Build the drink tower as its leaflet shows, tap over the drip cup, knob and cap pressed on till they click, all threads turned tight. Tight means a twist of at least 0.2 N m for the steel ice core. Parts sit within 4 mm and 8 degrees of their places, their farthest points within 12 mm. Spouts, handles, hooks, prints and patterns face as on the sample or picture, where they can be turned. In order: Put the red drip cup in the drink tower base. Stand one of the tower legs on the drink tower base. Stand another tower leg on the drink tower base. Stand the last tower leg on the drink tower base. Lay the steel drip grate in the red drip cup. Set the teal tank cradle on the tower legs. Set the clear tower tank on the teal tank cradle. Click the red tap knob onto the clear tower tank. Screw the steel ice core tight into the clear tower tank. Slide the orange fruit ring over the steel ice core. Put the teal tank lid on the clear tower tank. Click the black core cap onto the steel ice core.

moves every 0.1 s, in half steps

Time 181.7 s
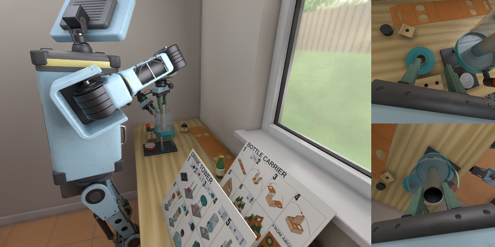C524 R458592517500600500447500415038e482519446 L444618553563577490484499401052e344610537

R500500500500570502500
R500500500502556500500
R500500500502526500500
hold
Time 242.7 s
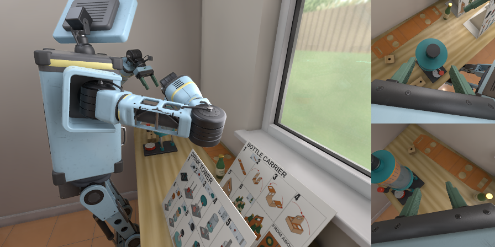C524 R491582472520577561595501468054e510556369 L446564527549581468444501417074e369571573

done
